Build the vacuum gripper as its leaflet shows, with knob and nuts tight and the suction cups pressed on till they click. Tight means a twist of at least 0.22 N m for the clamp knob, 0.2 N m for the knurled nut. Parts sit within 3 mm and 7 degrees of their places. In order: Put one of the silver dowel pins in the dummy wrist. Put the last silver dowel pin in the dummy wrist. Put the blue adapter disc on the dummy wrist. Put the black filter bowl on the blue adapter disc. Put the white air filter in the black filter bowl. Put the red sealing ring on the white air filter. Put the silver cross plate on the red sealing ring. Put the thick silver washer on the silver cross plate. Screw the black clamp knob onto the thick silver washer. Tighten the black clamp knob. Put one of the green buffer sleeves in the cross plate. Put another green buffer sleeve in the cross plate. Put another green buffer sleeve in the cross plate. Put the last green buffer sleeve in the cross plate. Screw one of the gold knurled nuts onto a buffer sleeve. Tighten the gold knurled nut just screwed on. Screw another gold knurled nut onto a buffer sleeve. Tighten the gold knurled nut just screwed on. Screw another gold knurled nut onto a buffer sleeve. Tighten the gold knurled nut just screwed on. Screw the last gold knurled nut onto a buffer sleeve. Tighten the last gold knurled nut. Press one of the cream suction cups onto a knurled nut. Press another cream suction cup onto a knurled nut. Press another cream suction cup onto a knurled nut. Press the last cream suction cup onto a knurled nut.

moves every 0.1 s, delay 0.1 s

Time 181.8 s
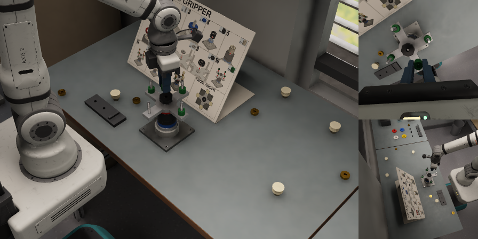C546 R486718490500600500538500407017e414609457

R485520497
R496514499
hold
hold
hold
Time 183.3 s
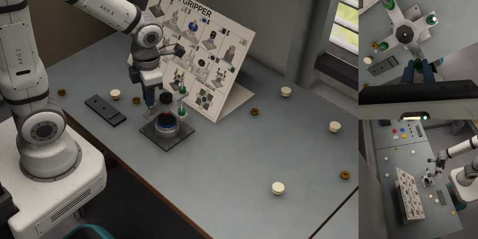C546 R480727489500600500538500407017e417609458

R500527500
R500521500
R500512499500500499500
hold
hold
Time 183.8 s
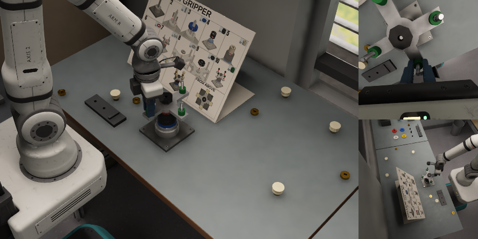C546 R480737489500600500538500407018e424609462

R500501500500500500514
hold
hold
hold
hold
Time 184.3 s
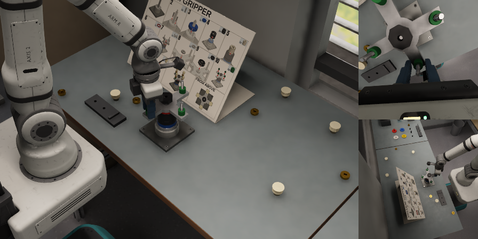C546 R480737489500600500538500407032e424610462

hold
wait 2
R500489500
R500478500
R500472500
R498473501500499500512
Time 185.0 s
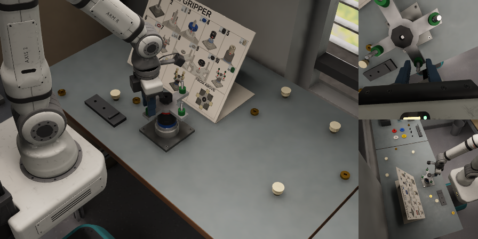C546 R480731489500600500538500407032e418609459

R490474511500495501500
R480478521499491502500
R476491532499486501500
R478507538500483501500
R482521540500481501500
